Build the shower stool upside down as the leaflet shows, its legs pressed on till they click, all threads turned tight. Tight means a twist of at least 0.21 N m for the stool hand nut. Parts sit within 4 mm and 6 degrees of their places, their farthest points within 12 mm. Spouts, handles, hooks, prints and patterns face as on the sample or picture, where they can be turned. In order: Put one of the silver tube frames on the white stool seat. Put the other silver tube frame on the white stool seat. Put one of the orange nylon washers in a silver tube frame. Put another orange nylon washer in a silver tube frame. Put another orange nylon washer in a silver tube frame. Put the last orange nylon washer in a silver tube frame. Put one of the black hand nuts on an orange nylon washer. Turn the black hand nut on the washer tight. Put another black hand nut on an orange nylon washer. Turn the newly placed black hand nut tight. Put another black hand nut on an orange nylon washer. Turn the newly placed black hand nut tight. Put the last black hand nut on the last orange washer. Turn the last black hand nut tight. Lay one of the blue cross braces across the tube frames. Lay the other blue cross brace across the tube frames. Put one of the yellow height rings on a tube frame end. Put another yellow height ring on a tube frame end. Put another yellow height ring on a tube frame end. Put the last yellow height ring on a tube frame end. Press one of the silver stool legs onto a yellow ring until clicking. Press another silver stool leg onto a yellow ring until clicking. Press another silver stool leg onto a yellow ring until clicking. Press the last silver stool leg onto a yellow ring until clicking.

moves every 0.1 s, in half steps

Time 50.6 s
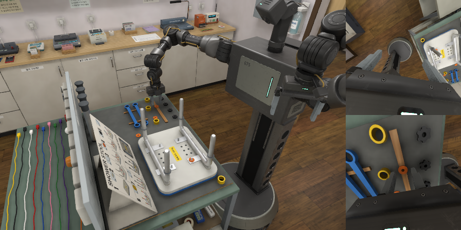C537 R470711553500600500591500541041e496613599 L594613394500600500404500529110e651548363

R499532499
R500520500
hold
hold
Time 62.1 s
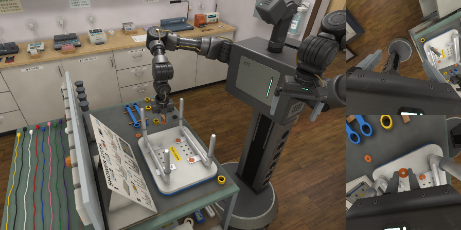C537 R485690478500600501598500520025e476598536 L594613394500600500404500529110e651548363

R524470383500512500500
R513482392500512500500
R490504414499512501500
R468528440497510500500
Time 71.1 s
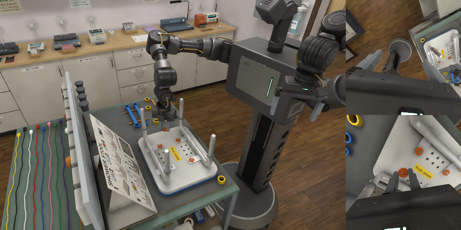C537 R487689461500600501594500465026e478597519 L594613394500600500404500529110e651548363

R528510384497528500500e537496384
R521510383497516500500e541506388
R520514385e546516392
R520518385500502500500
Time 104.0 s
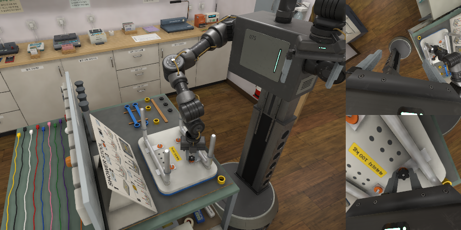C537 R519707431500600500600500490030e499613482 L594583394500600500404500529110e651518363

R500500500500546500500e500506503
R500500500500542500500e500496497
R500500500500540500500e500490494
R500500500500542500500
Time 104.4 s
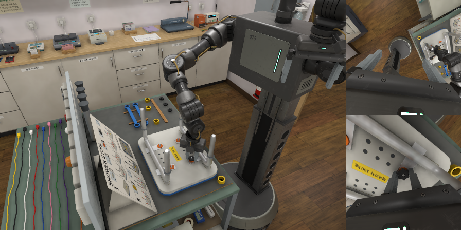C537 R519707431500600500592500461030e498613482 L594583394500600500404500529110e651518363

R500500500500554500500
R500500500500562500500
R500500500500546500500
hold
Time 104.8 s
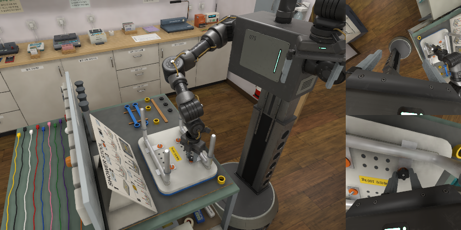C537 R519707431500600500573500431030e499615483 L594583394500600500404500529110e651518363

R500500500500504500500
hold
hold
R499500499500470500511
R499500499500438500500e500478489
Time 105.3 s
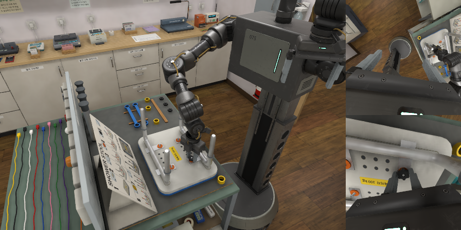C537 R519707431500600500575500434030e499615483 L594583394500600500404500529110e651518363

R499500499500406500500
R500500500500388500500
R501500501500380500500
R501500501500378500500e502464483
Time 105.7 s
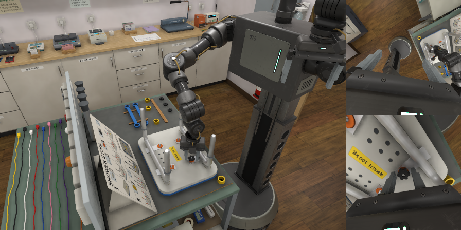C537 R519707431500600500600500499041e498610480 L594583394500600500404500529110e651518363

R500498500500378500500
R500498500500378500500
R500500500500378500500
R500500500500378500500
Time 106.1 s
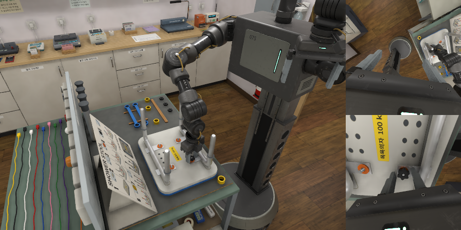C537 R519707431500600500568500574041e499603477 L594583394500600500404500529110e651518364

R500500500500378500500
R500498500500378500500e504488493
R500500500500378500500e501498499
R499500501500378500500e499502501
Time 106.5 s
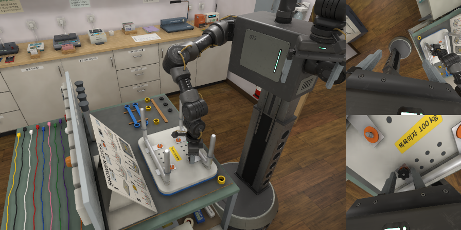C537 R519707431500600500491500600041e500600475 L594583394500600500404500529110e651518363

R499500501500378500500e499502501
R500500500500378500500e500498500
R500500500500378500500e501498499
R500500500500378500500e500502500
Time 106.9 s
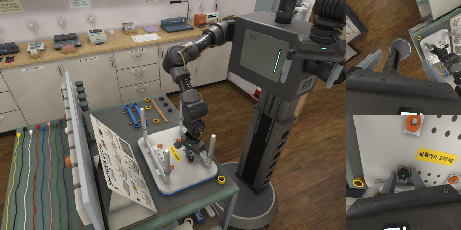C537 R519707431500600500420500560041e500600475 L594583394500600500404500529110e651518364

R500500500500378500500e497504506
R500500500500380500500
R500498500500394500500e500496500
R501500501500418500482e499504501
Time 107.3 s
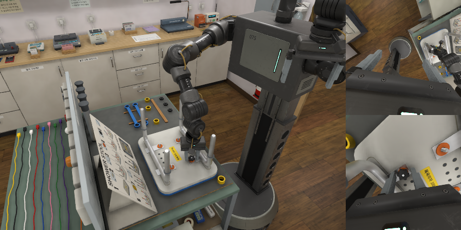C537 R519707431500600500401500486041e501599475 L594583394500600500404500529110e651518363

R501500501500478500500
R500500500500538500500
R500500500499588499500
R500500500499610499500
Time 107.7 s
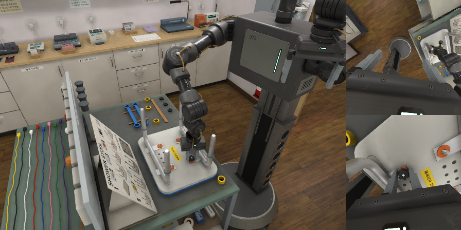C537 R519707431500600500400500498030e499603477 L594583394500600500404500529110e651518363

R500500500500620500500
R500500500500622500492
R501500501500624500500
R501500501500624500500
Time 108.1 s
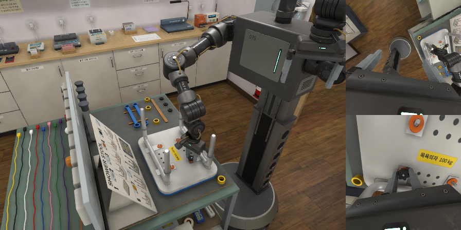C537 R519707431500600500431500572030e499610480 L594583394500600500404500529110e651518363

R501500501500622500500
R501500501500622500500e500512506
R503500500500622500500e500502503
R501500499500622500500e500498500
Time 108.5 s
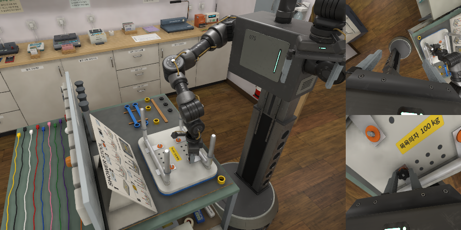C537 R519707431500600500507500600030e499613482 L594583394500600500404500529110e651518363

R501500499500622500500e500500500
R501500499500624500500e500500500
R501500499500622500500e500498500
R501500499499622501500e500500500
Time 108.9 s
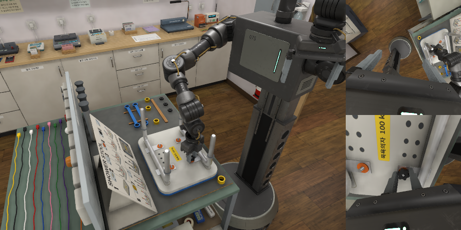C537 R519707431500600500579500562030e499613482 L594583394500600500404500529110e651518364

R501500499499622501500e500500500
R501500499500616500500e500500500
R500500500500490500500e500500500
hold
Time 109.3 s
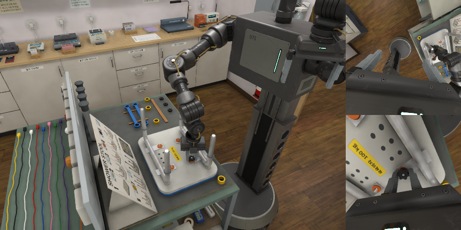C537 R519707431500600500599500511029e499613482 L594583394500600500404500529110e651518363

hold
hold
hold
R500500503500528500500e499496499
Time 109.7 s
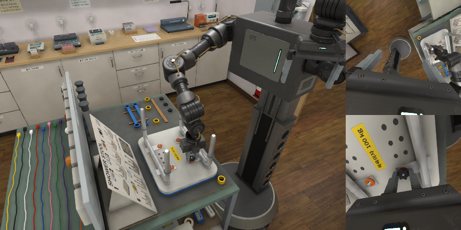C537 R519707431500600500595500530029e499613482 L594583394500600500404500529110e651518363

R500500503500550500500e500494497
R500500503500544500500
hold
hold
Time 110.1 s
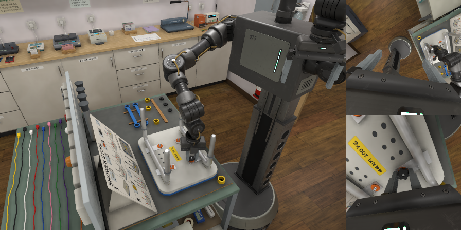C537 R519707431500600500600500507029e499613482 L594583394500600500404500529110e651518363

hold
R500500503500504500512
hold
hold
hold
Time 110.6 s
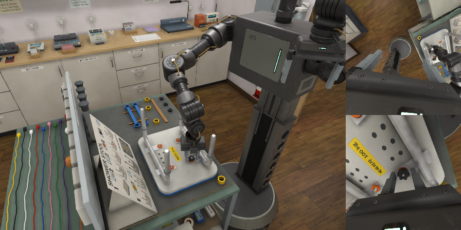C537 R519707431500600500600500505041e499613482 L594583394500600500404500529110e651518363

hold
hold
R500488500
R500464500500498500500e490472499
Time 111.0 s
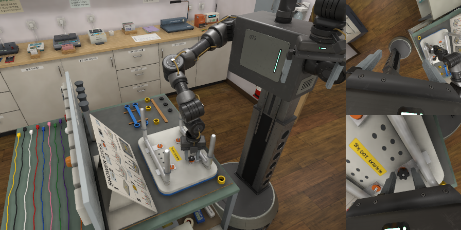C537 R519706431500600500600500505041e498613482 L594583394500600500404500529110e651518363

R488448513500490500503e478452506
R466446537500480500500
R444454563500472500500
R431462580501466499500
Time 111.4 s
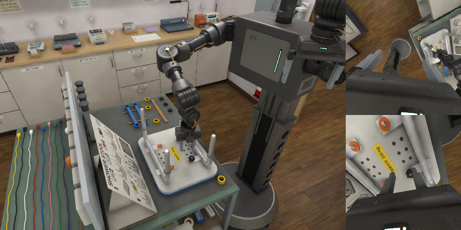C537 R512696439500600500598500519044e491604488 L594583394500600500404500529110e651518363

R424472588501462499500
R422478589500462500500
R423480592500464500500e454462596
R426484595500464500500
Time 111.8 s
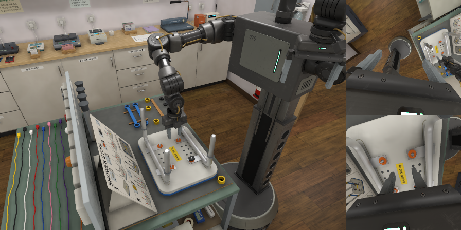C537 R496691457500600500590500544044e481597507 L594583394500600500404500529110e651518363

R431488597500462500500
R439492604501462501500
R449496611501462501500
R462500615501462499500
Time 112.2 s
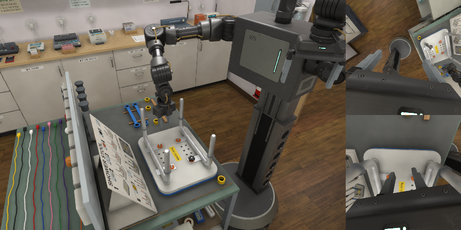C537 R485690478499600500576500566044e475592527 L594583394500600500404500529110e651518364

R472502618501462499500e494488612
R486506618500464500500e501490610
R499512619500464500500e508496612
R511516620500462500500e515502613
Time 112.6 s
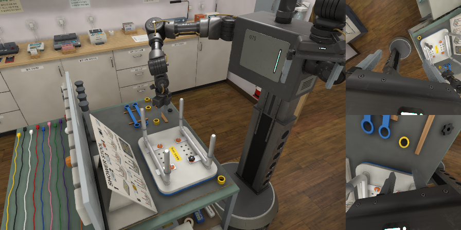C537 R483692502500600500557500582044e475591550 L594583394500600500404500529110e651518363

R518518618500462500500e522504608
R524522618500462500500e529506607
R527524615500464500500
R528528614500464500500
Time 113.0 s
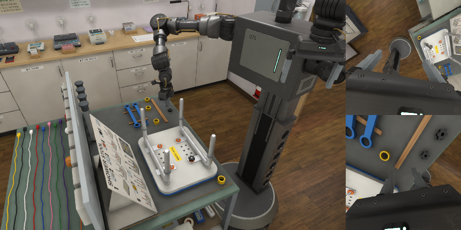C537 R488696525500600500534500594044e481592572 L594583394500600500404500529110e651518363

R528534608500464500500
R526542598500464500500e553528593
R518548574500472500500
R509552541500482500500
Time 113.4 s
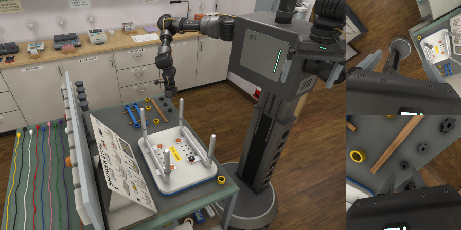C537 R492705542500600500513500599044e490596590 L594583394500600500404500529110e651518363

R502542513
hold
hold
hold
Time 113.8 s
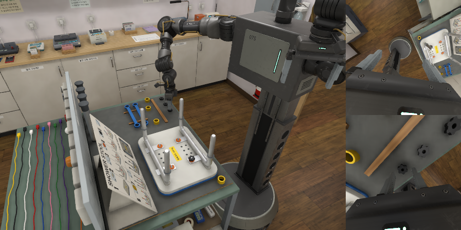C537 R492709543500600500511500599044e491599590 L594583394500600500404500529110e651518363

hold
R500516497
R498532493
R498542493
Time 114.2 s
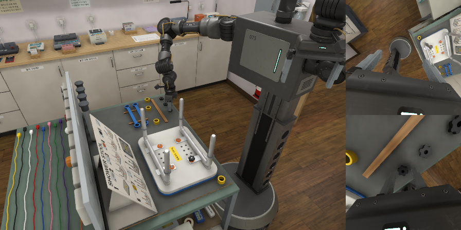C537 R492713542500600500511500599044e490601589 L594583394500600500404500529110e651518363

R498536496
R500522500
hold
hold
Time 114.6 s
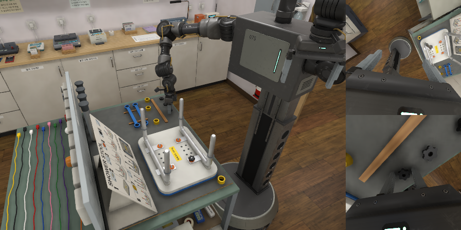C537 R492717542500600500511500599044e489603587 L594583394500600500404500529110e651518363

R500500500500500500460
R500500500500500500460
R501500499500500500460
R501500499500500500460
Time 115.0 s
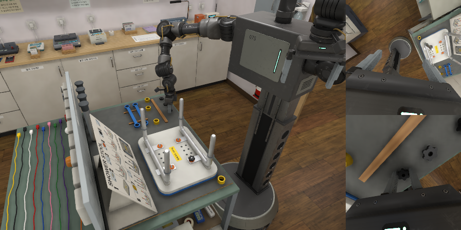C537 R492717542500600500511500599030e489603587 L594583394500600500404500529110e651518363

R500500500
hold
hold
hold
R501476499500498500500
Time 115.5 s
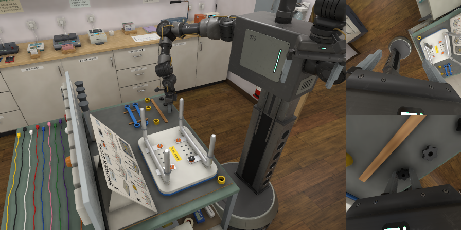C537 R492717542500600500511500599030e489603587 L594583394500600500404500529110e651518363

R498452493500494500500
R495432470501486501500
R491428442501476501500e473468461
R487428420501470499500e461466436
